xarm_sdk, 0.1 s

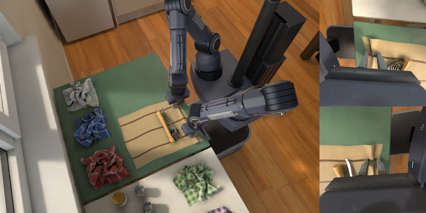R 344 -6 813, 0 0 -100, -100 4 0, 25. L 352 173 813, 0 0 -100, 100 -3 0, 24. Base. Camera 651 490 1867, -19 -44 -88, -90 44 -3
right.set_servo_cartesian([343.8, -6.0, 813.5, -179.9, 0.1, -92.3])
right.set_gripper_position(190)
left.set_servo_cartesian([352.3, 173.2, 813.5, -179.8, 0.1, 88.3])
left.set_gripper_position(188)
base.move(0.0, 0.0, 0.0)

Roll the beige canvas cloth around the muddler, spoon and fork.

right.set_servo_cartesian([343.7, -6.6, 810.9, -179.8, 0.0, -92.3])
right.set_gripper_position(188)
left.set_servo_cartesian([352.1, 173.5, 810.9, -180.0, 0.2, 88.3])
left.set_gripper_position(186)
